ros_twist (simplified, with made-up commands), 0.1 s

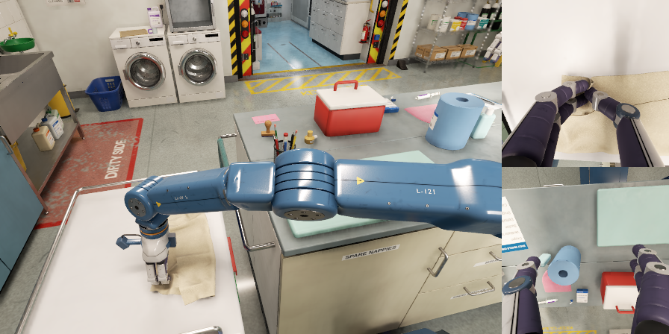R 546 -226 422, 0 0 -100, 0 100 0, 126, tips 0 -75 146, 12 74 147, -12 74 147. L 311 821 54, -9 9 -99, 99 -13 -10, 0, tips 0 7 146, 12 -4 147, -12 -3 147. Camera -136 678 676, 79 -15 -59, -21 -98 -3

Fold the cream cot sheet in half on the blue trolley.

right_twist: {linear: {x: 0.000, y: 0.000, z: 0.000}, angular: {x: 0.00, y: 0.00, z: 0.00}}
right_gripper: {position: 0.126}
right_thumb: {thumb_x: 0.000, thumb_y: 0.000, thumb_z: 0.000}
right_index: {index_x: 0.000, index_y: 0.000, index_z: 0.000}
right_middle: {middle_x: 0.000, middle_y: 0.000, middle_z: 0.000}
left_twist: {linear: {x: 0.000, y: 0.032, z: 0.059}, angular: {x: 0.24, y: 0.12, z: -0.01}}
left_gripper: {position: 0.000}
left_thumb: {thumb_x: 0.000, thumb_y: 0.000, thumb_z: 0.000}
left_index: {index_x: 0.000, index_y: 0.000, index_z: 0.000}
left_middle: {middle_x: 0.000, middle_y: 0.000, middle_z: 0.000}
